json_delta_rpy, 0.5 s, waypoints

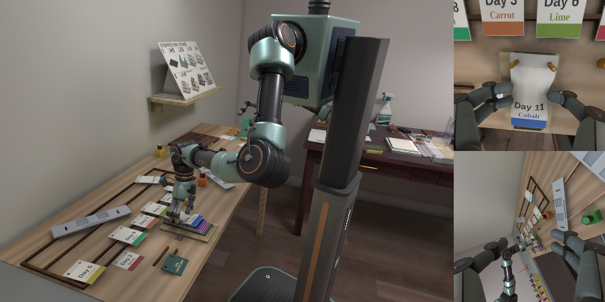R 331 -74 251, 35 79 -50, -30 -41 -86, 67, tips 0 -43 142, 12 41 143, -12 41 143. L 261 376 28, -1 7 -100, 26 -96 -7, 47, tips 0 34 131, 12 -30 131, -12 -31 130. Base. Camera -315 952 615, 54 -75 -39, -80 -60 5

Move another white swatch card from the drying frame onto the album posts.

{"right": {"position": {"x": 0.1, "y": 0.1, "z": 0.0}, "thumb": {"thumb_x": 0.0, "thumb_y": 0.3, "thumb_z": -0.3}, "index": {"index_x": 0.0, "index_y": -0.2, "index_z": -0.8}, "middle": {"middle_x": 0.0, "middle_y": -0.1, "middle_z": 0.1}}, "left": {"position": {"x": -0.3, "y": -2.0, "z": 10.5}, "rotation": {"roll": -3.4, "pitch": -0.4, "yaw": -0.5}, "grip": 0.47, "thumb": {"thumb_x": 0.0, "thumb_y": 6.6, "thumb_z": 9.5}, "index": {"index_x": 0.0, "index_y": -7.1, "index_z": 8.3}, "middle": {"middle_x": 0.0, "middle_y": -6.6, "middle_z": 8.9}}, "base": {"forward": -0.1, "left": 0.1, "turn_left": 0.0}}
